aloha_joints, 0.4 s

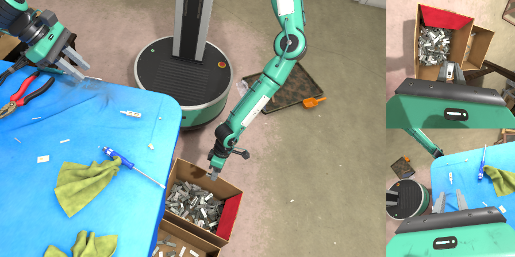R joints 94 43 -98 76 131 -65 112, 703 -189 907, 0 66 -75, 100 0 0, 28. L joints 58 22 -113 50 59 -28 -46, 689 246 409, 38 -1 -92, 90 -24 37, 16. Torso joints 518. Camera 1188 130 1489, -55 -1 -84, -17 98 11
[1.006, 0.385, -1.972, 0.868, 1.028, -0.491, -0.805, 0.15, 1.636, 0.747, -1.710, 1.321, 2.295, -1.140, 1.961, 0.25, 0.518]

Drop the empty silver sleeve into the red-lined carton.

[0.872, 0.234, -1.923, 0.524, 1.204, -0.368, -1.065, 0.00, 1.635, 0.747, -1.710, 1.321, 2.295, -1.140, 1.961, 0.25, 0.518]
